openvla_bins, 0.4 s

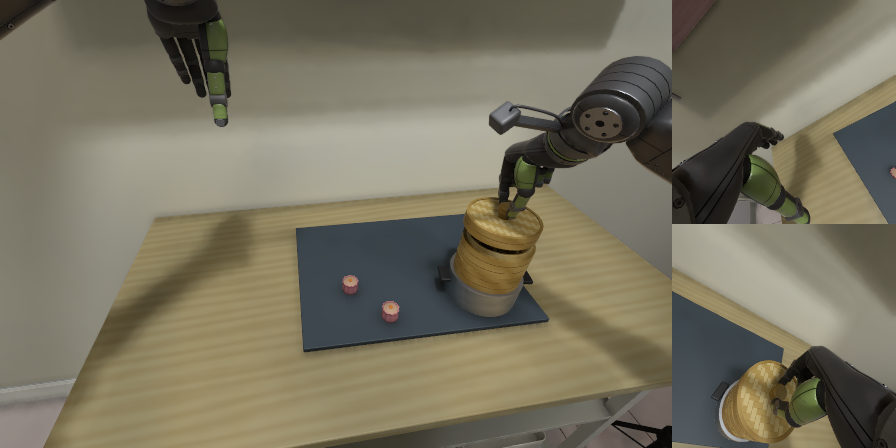R 282 -32 532, 0 80 60, 8 -60 80, 10, tips 15 29 124, 16 62 126, 7 45 62, -10 42 56, -22 42 51. L -150 -160 425, 0 80 60, 26 58 -77, 96, tips 15 12 123, 21 -106 124, 4 -106 125, -13 -107 122, -28 -104 102. Base. Camera 518, 0 -80 -61

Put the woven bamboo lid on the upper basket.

130 130 128 128 128 128 0 128 128 128 128 128 128 128 128 128 128 128 128 128 128 128 128 128 128 128 128 128 255 128 128 128 128 128 128 128 128 128 128 128 128 128 128 128 128 128 128
